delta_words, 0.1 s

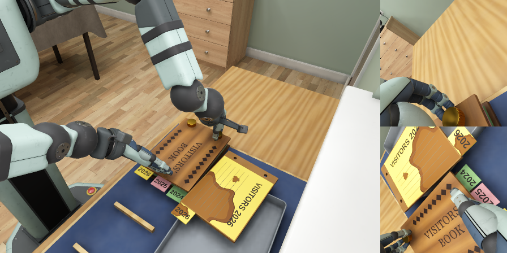R -55 449 435, 71 3 70, 22 94 -26, 25, tips 46 87 62, 22 121 81, 4 129 85, -14 118 87. L 79 527 536, -1 100 0, -28 0 -96, 20, tips 14 -25 104, 20 -59 105, 5 -56 104, -8 -34 52. Base. Camera 595, 0 68 73, 100 -1 0

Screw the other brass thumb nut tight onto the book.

R down 4 tipaway 0 open 3t500500500i500501499m497505494r500504495 L away 2 cw 28 close 15t500484495i499511497m500506498r500500499 B500500500
